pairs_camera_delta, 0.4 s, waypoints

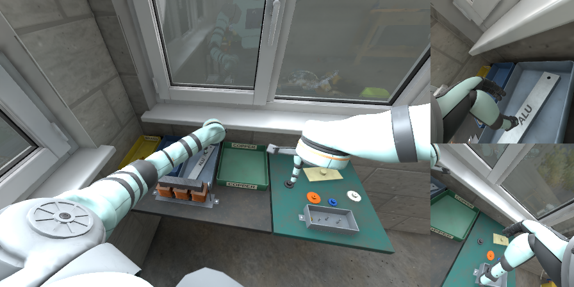R 223 62 472, 3 72 69, 49 -62 62, 81, tips 13 -10 103, 18 89 104, 3 90 105. L -71 36 811, 4 71 70, 82 38 -43, 46, tips 13 -10 104, 18 -69 106, 4 -68 106. Base. Camera 682, -3 -72 -69

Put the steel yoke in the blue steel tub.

R: position x=+0 y=+0 z=+0 | L: position x=-5 y=-28 z=-44 rotation rx=+0.3 ry=+12.0 rz=+12.1 grip=+1 thumb thumb_x=+0 thumb_y=+1 thumb_z=+0 index index_x=+0 index_y=+0 index_z=+0 middle middle_x=+0 middle_y=+0 middle_z=+0
